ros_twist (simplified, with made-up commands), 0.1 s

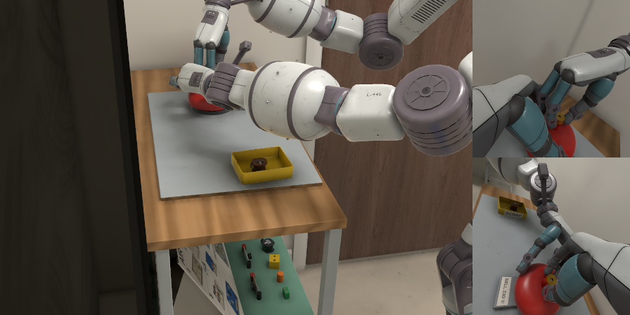R 612 -474 88, 2 1 -100, 69 72 2, 20, tips 22 36 154, 34 76 155, 9 76 155. L 622 -461 69, -47 -68 -57, -78 62 -9, 110, tips 22 7 153, 30 -123 154, 6 -124 154. Base. Camera 992 884 684, -27 -82 -51, -95 31 0

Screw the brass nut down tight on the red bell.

right_twist: {linear: {x: -0.001, y: 0.005, z: -0.004}, angular: {x: 0.00, y: 0.01, z: -0.32}}
right_gripper: {position: 0.002}
right_thumb: {thumb_x: 0.010, thumb_y: 0.092, thumb_z: -0.032}
right_index: {index_x: 0.000, index_y: -0.042, index_z: -0.010}
right_middle: {middle_x: 0.000, middle_y: -0.041, middle_z: -0.020}
left_twist: {linear: {x: -0.008, y: -0.018, z: -0.033}, angular: {x: 0.00, y: 0.00, z: 0.00}}
left_gripper: {position: 0.110}
left_thumb: {thumb_x: 0.000, thumb_y: 0.000, thumb_z: 0.000}
left_index: {index_x: 0.000, index_y: 0.000, index_z: 0.000}
left_middle: {middle_x: 0.000, middle_y: 0.000, middle_z: 0.000}
cmd_vel: {linear: {x: 0.000, y: 0.000}, angular: {z: 0.00}}
